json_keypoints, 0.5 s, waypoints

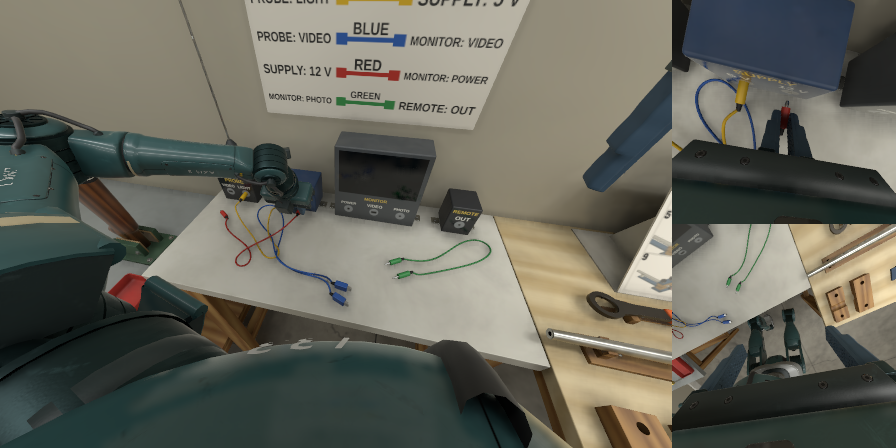R 323 -142 1207, 0 0 -100, 0 -100 0, 110. L 463 328 891, 42 10 -90, 24 -97 0, 11. Base. Head 26 46. Camera 102 36 1301, 62 31 -72, 44 -90 0
{"right": {"points": [322.7, -141.7, 1327.0, 322.7, -76.7, 1207.0, 322.7, -206.7, 1207.0]}, "left": {"points": [412.7, 315.5, 999.8, 466.2, 312.6, 891.3, 458.9, 342.7, 891.3]}, "base": [0.0, 0.0, 0.000], "head": [0.459, 0.800]}

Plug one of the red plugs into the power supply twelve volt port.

{"left": {"points": [421.8, 317.7, 1002.0, 474.0, 320.2, 893.5, 469.2, 339.6, 893.5]}}
